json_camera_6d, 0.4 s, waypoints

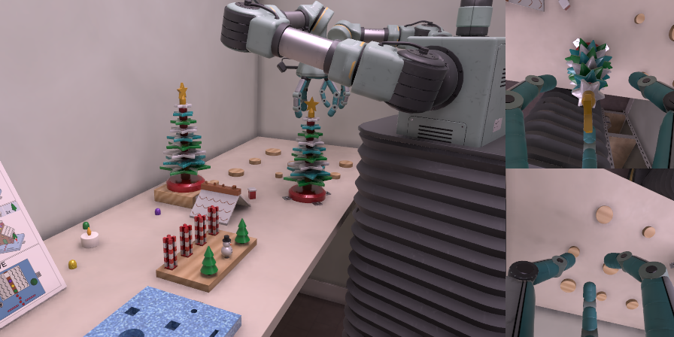R 301 -233 1521, -1 95 31, -58 24 -77, 42, tips 0 -29 146, 25 15 146, -25 14 147. L 164 -161 1174, -1 95 30, -24 -30 92, 95, tips 0 61 147, 47 -27 147, -45 -26 147. Base. Camera 455, 1 -95 -30
{"right": {"position": [0.301, -0.233, 1.521], "rotation": [0.811, 0.189, -0.553, -0.584, 0.242, -0.775], "gripper": 0.042, "thumb": [0.000, -0.029, 0.146], "index": [0.025, 0.015, 0.146], "middle": [-0.025, 0.014, 0.147]}, "left": {"position": [0.164, -0.161, 1.174], "rotation": [-0.970, 0.063, -0.234, -0.242, -0.298, 0.923], "gripper": 0.095, "thumb": [0.000, 0.061, 0.147], "index": [0.047, -0.027, 0.147], "middle": [-0.045, -0.026, 0.147]}, "base": [0.000, 0.000, 0.000]}

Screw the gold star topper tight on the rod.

{"right": {"position": [0.300, -0.234, 1.520], "rotation": [0.814, 0.189, -0.550, -0.581, 0.240, -0.778], "gripper": 0.042, "thumb": [0.000, -0.029, 0.146], "index": [0.024, 0.014, 0.146], "middle": [-0.025, 0.014, 0.147]}, "left": {"position": [0.163, -0.162, 1.174], "rotation": [-0.733, 0.195, -0.651, -0.680, -0.228, 0.697], "gripper": 0.063, "thumb": [0.000, 0.047, 0.147], "index": [0.030, -0.017, 0.147], "middle": [-0.028, -0.016, 0.147]}, "base": [0.000, 0.000, 0.000]}
